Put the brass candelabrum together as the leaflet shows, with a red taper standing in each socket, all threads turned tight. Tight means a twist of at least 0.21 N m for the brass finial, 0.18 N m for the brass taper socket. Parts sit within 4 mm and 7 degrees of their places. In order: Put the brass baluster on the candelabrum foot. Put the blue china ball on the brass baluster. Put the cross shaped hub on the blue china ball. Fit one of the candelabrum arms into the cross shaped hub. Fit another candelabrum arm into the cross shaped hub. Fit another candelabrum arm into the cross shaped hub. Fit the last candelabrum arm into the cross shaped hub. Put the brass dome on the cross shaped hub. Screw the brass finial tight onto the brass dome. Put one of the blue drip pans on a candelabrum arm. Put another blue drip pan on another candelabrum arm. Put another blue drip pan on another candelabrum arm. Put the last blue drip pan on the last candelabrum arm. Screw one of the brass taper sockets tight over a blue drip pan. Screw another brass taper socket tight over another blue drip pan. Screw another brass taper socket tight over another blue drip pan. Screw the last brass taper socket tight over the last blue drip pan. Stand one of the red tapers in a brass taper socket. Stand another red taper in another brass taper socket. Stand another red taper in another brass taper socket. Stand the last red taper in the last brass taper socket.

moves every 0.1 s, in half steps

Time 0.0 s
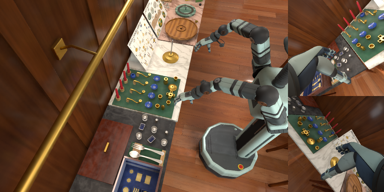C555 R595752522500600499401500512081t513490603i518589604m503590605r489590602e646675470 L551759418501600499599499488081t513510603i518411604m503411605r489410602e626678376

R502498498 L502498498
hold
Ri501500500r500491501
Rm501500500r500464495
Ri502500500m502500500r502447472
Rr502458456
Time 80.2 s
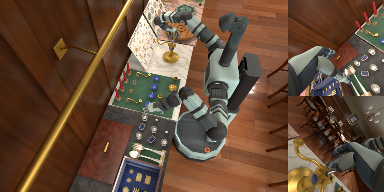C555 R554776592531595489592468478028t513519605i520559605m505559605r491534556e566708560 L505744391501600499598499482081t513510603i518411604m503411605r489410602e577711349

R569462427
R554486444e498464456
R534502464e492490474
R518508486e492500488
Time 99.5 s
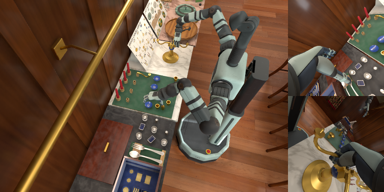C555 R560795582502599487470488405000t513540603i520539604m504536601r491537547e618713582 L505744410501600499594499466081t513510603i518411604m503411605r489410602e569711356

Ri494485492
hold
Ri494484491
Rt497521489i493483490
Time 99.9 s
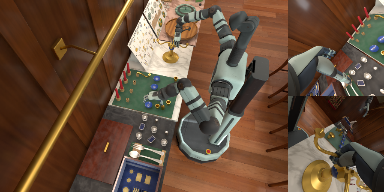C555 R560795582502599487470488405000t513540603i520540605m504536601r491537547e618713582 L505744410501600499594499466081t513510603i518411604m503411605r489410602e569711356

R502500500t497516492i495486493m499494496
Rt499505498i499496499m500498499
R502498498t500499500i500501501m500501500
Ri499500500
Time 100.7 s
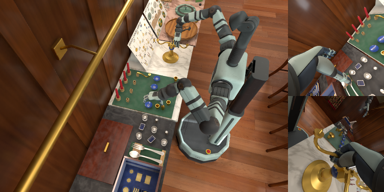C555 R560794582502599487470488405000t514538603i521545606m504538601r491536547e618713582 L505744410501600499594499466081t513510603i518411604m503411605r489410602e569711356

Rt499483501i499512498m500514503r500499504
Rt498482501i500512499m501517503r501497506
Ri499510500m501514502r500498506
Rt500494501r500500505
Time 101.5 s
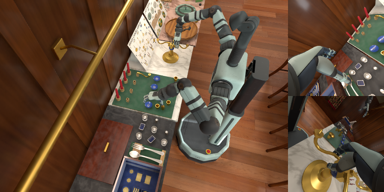C555 R560794583501599487470488405028t512519605i520560605m505559605r492533557e618713582 L505744410501600499594499466081t513510603i518411604m503411605r489410602e569711356

R502488500
R502472502
R504454502r500500499
R510442500r500500497
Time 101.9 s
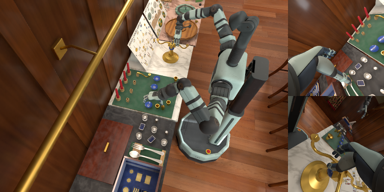C555 R560787583502599487470488405028t512519605i520560605m505559605r491534558e620710581 L505744410501600499594499466081t513510603i518411604m503411605r489410602e569711356

R528438482
R544444464
R544458460e552468490
R534474470
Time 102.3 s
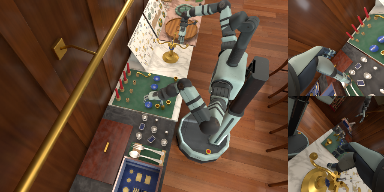C555 R568777577501599487470488405028t512519605i520560605m505559605r491534556e630701579 L505744409501600499594499466081t513510603i518411604m503411605r489410602e569711356

R518488484
R506498496
hold
hold
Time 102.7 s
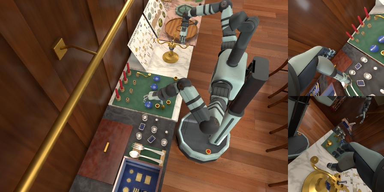C555 R569776576502599487470488405028t512519605i520560605m505559605r491534556e633700578 L505744410501600499594499466081t513510603i518411604m503411605r489410602e569711356

B501500501
B508500509
B519500521
B527500529
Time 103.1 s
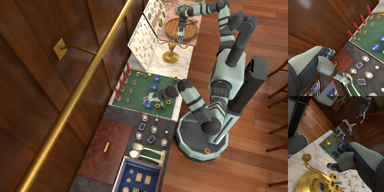C555 R561775575502599487474488404028t512519605i520560605m505559605r491534556e625701580 L504744406500600499595500470081t513510603i518411604m503411605r489410602e568711355

B526500528
B517500517
hold
hold
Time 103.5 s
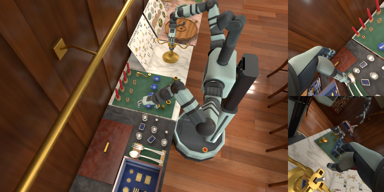C555 R548776574504599487478488403028t512519605i520560605m505559605r491534556e612700581 L498745402502600499597498474081t513510603i518411604m503411605r489410602e567712354

hold
hold
hold
hold
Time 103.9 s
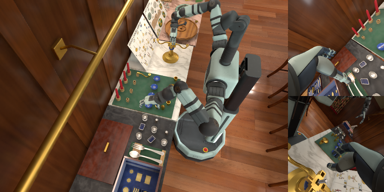C555 R549776574503599487478488403028t512519605i520560605m505559605r491534556e612701581 L499745403501600499597499474081t513510603i518411604m503411605r489410602e567711354

hold
hold
hold
hold
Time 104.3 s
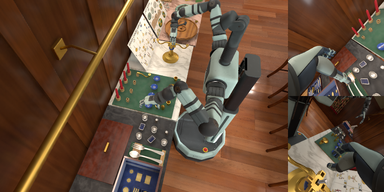C555 R550776573503599487478488403028t512519605i520560605m505559605r491534556e612700581 L500744402501600499597499474081t513510603i518411604m503411605r489410602e567711354

hold
hold
hold
hold
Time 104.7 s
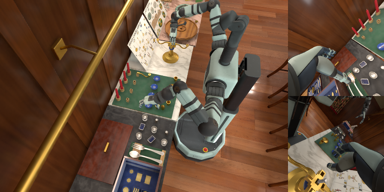C555 R549776573503599487478488403028t512519605i520560605m505559605r491534556e612700581 L499744403501600499597499474081t513510603i518411604m503411605r489410602e567711354

hold
hold
hold
R500500498
hold
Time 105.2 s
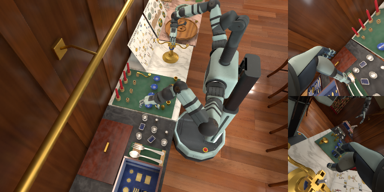C555 R549776573503599487478488403028t512519605i520560605m505559605r491534556e612700581 L499744402501600499597499474081t513510603i518411604m503411605r489410602e567711354

hold
hold
R526498482
R548498466
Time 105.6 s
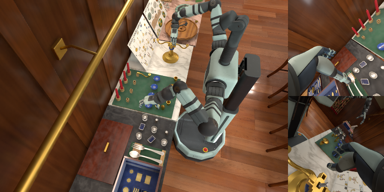C555 R552776571503599487478488403028t512519605i520560605m505559605r491534556e614700581 L499744403501600499597499474081t513510603i518411604m503411605r489410602e567711354

R550498464
R542498470
R524500484
hold
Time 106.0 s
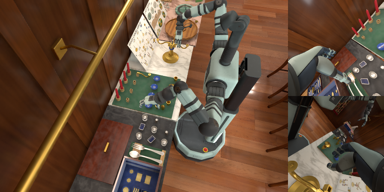C555 R560776566503599488478488403028t512519605i520560605m505559605r491534556e622697580 L499744402501600499597499474081t513510603i518411604m503411605r489410602e567711354

R500500500
hold
B500499501
B497494511
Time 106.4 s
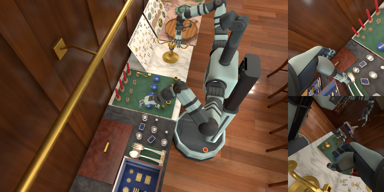C555 R559776566503599487478488403028t512519605i520560605m505559605r491534556e622697580 L500745402501600499597499474081t513510603i518411604m503411605r489410602e567711354

B492485528
B488476544
B487471550
B488473547
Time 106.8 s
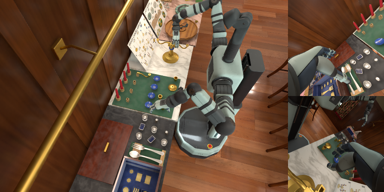C555 R554776565504599488491488401028t512519605i520560605m505559605r491534556e615697587 L517744395501600500599499487081t513510603i518411604m503411605r489410602e587711356

B491481534
B496492515
hold
hold
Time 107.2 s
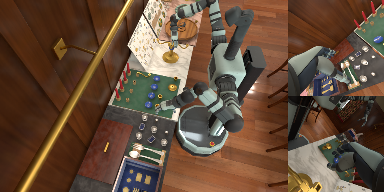C555 R552776565505599488495488401028t512519605i520560605m505559605r491534556e611697590 L521745394501600500600499492081t513510603i518411604m503411605r489410602e597711358

hold
hold
hold
hold
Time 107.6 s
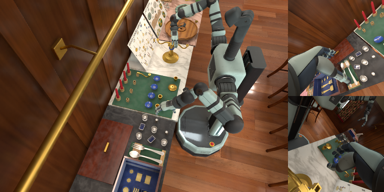C555 R552776565505599488495488401028t512519605i520560605m505559605r491534556e611697590 L522744394501600499600499491081t513510603i518411604m503411605r489410602e597711358

hold
hold
hold
hold
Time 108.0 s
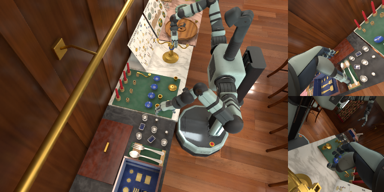C555 R552776565505599488495488401028t512519605i520560605m505559605r491534556e611697590 L521744393501600500600499492081t513510603i518411604m503411605r489410602e597711358

hold
hold
hold
hold
R480510488502502500500
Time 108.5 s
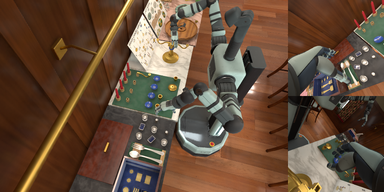C555 R552776565505599488495488401028t512519605i520560605m505559605r491534556e611697590 L521744394501600500600499491081t513510603i518411604m503411605r489410602e597711358

R456522476502504502500
R430532465504506502500
R412540455504508502500
R404546449504510502500
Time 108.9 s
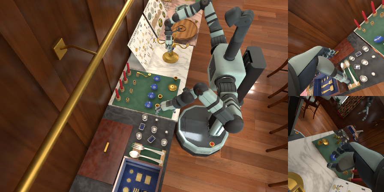C555 R537783557504599490491491401028t512519605i520560605m505559605r491534556e597702589 L521744394501600499600499492081t513510603i518411604m503411605r489410602e597711358

R404546449506510504500
R404546449506508504500
R404546449506508504500
R402548449504510504500
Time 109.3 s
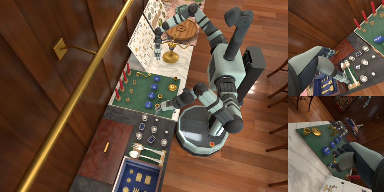C555 R516794546503600494485495401028t512519605i520560605m505559605r491534556e577710581 L521744393501600500600499492081t513510603i518411604m503411605r489410602e597711358

R402548451504510502500
R404550451506510502500
R406548451506508504500
R410546455506508504500
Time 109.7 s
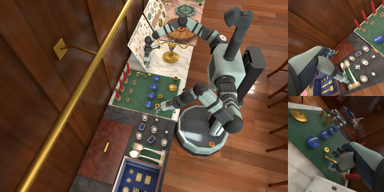C555 R494805534502600497478498402028t512519605i520560605m505559605r491534556e560724568 L521744393501600500600499492081t513510603i518411604m503411605r489410602e597711358

R420544459506508502500
R444536470504506502500
R468524482
R486510494
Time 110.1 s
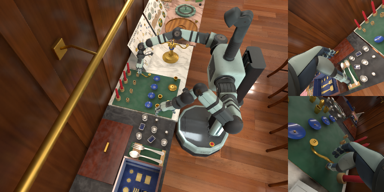C555 R481814527501600500474500403028t512519605i520560605m505559605r491534556e552739554 L521745393501600500600499492081t513510603i518411604m503411605r489410602e597711358

R498502498
hold
hold
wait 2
R504498502
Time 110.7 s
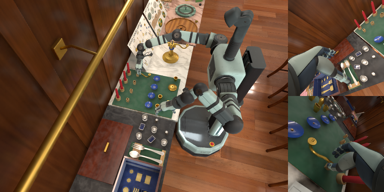C555 R480814527501600500474500403028t512519605i520560605m505559605r491534556e552740553 L521744393501600500600499491081t513510603i518411604m503411605r489410602e597711358

R504496504
hold
R504498502
hold
hold
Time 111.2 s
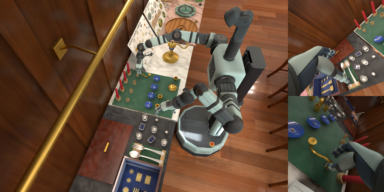C555 R480814527501600500475500403028t512519605i520560605m505559605r491534556e552740554 L521744393501600500600499491081t513510603i518411604m503411605r489410602e597711358

R504526500500502502500
R504550500
R504552500
R504538500
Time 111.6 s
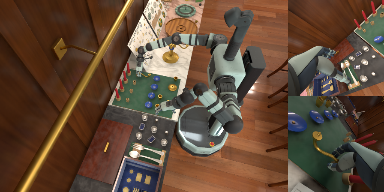C555 R481823527500600500474500404028t512519605i520560605m505559605r491534556e552747552 L521744393501600500600499491081t513510603i518411604m503411605r489410602e597711358

R504520500
hold
R504498502
hold
Rt500503499m500499500
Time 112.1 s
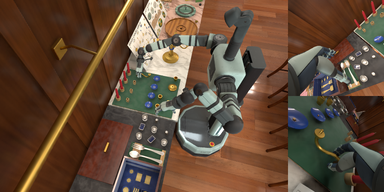C555 R480825527500600500474500404028t512519605i520560605m505559605r491534556e552750551 L522744393501600500600499491081t513510603i518411604m503411605r489410602e597711358

R506500500t500506499i500497500m500495500
R506502500498498498500t500506500
R504502502i500497500m500495500
R504502502500500500500t500503500i500497500m500495500
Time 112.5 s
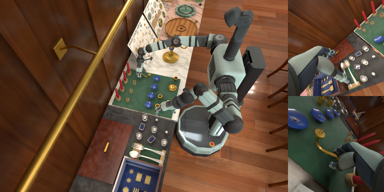C555 R481825527501600499475499403019t513524604i520557605m505554605r491534555e552752550 L522744393501600500600499491081t513510603i518411604m503411605r489410602e597711358

Rt500504500i500497500m500495500
Rt500504500i500497500m500495500
Rt500504500i500497500m500495500
Rt500504500i500497500m500495500
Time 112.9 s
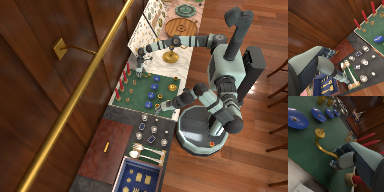C555 R481825527500600499475499403010t513529605i520554605m505548605r491534555e552751550 L522744393501600500600499491081t513510603i518411604m503411605r489410602e597711358

Rt500504500i500497500m500495500
Rt500504500i500496500m500495500
Rt500505500
Rt500505500i500496501
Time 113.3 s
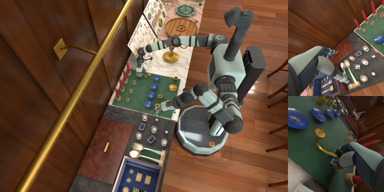C555 R481825527500600499475499403000t513533605i520549605m505542606r491534555e552751550 L522744393501600500600499491081t513510603i518411604m503411605r489410602e597711358

Ri500496501
Ri500495500
Rt500505499i500497499m500497499
Rt501515494i499494497m499493496r500500499
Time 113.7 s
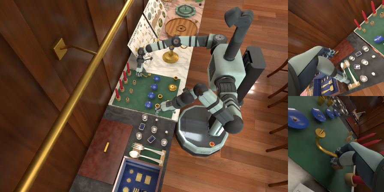C555 R481825527500600499475499403000t513535605i520545606m505542606r491534555e552751550 L522744393501600500600499491081t513510603i518411604m503411605r489410602e597711358

Rt503526486i497489494m499487492r500500498
Rt502519491i498493497m499491495r500500498
Rt501508497i500497499m500496498r500500498
Rt500506497m501498499r500500498
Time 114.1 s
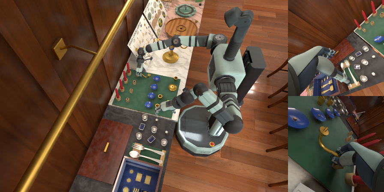C555 R481825527500600499474499403000t513540603i519545605m504538604r491534552e552751550 L521744393501600500600499491081t513510603i518411604m503411605r489410602e597711358

Ri500497499m501499500r500500498
Rt499504498i499498499m501500500r500500498
Rt499503498i499499499m499500500r500500498
Rt499502499r500501498
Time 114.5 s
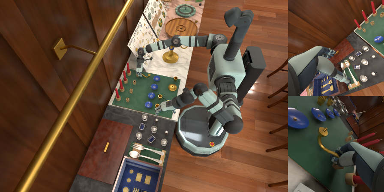C555 R481826527501600499474499403000t514539603i520546605m505539604r491534550e552751550 L521744393501600500600499491081t513510603i518411604m503411605r489410602e597711358

Rt499502499i500499500m499500500
Rm500501500r500501500
Rr500500501
hold
Rt499501499
hold
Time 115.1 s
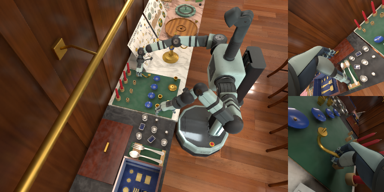C555 R481826527501600499474499403000t514539603i520546605m504539604r491535550e552751550 L521744393501600500600499491081t513510603i518411604m503411605r489410602e597711358

hold
Rm500501501r500500501
hold
Rt499500500
Rt499494501i500503500m500507501r500500502
Rt499485501i500510500m500513501
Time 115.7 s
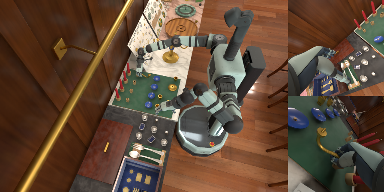C555 R481826527501600499474499403000t513536603i520547605m504543605r491535551e552751550 L521744393501600500600499491081t513510603i518411604m503411605r489410602e597711358

Rt499480501i501512500m500516501r500499505
Ri500510500m501514501r500498504
Rt500492500m501509500r500499504
hold
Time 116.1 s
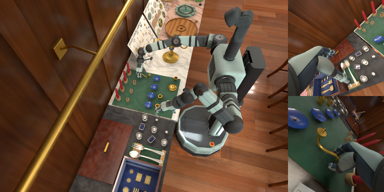C555 R481825527500600499474499403028t513519604i520559605m505559606r491533555e552751550 L522744393501600500600499491081t513510603i518411604m503411605r489410602e597711358

Rr500500503
Rt500500501
hold
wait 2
R506486500
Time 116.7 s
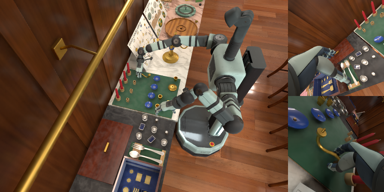C555 R481825527500600499474499403029t513519605i520559605m505560605r491533556e552751550 L522744393501600500600499491081t513510603i518411604m503411605r489410602e597711358

R506468500r500501501
R504446500r500501499
R506436500
R504458500r500500499
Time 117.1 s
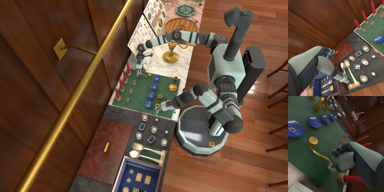C555 R481814527500600499474499403029t513519605i520559605m505560605r491534556e552740554 L522744393501600500600499492081t513510603i518411604m503411605r489410602e597711358

R504492500
hold
R502502500
hold
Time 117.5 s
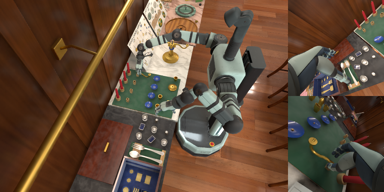C555 R481815527501600499474499403029t513519605i520559605m505560605r491534556e552740554 L521745393501600500600499491081t513510603i518411604m503411605r489410602e597711358

hold
R502522500
R502546502
R504550502
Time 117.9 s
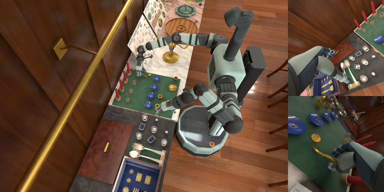C555 R481821527501600499474499403029t513519605i520559605m505560605r491534556e552745552 L522744393501600500600499491081t513510603i518411604m503411605r489410602e597712358

R502536502
R504518500
hold
hold
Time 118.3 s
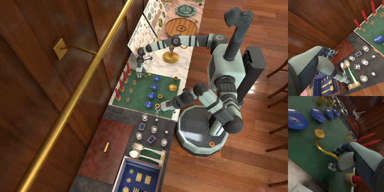C555 R481825526501600499474499403029t513519605i520559605m505560605r491534556e552750550 L522744393501600500600499491081t513510603i518411604m503411605r489410602e597711358

hold
R504502502502500500500t500503500i500498500m500498500
R504504502t500506500i500495500m500495500
Rt500506500i500495500m500495500
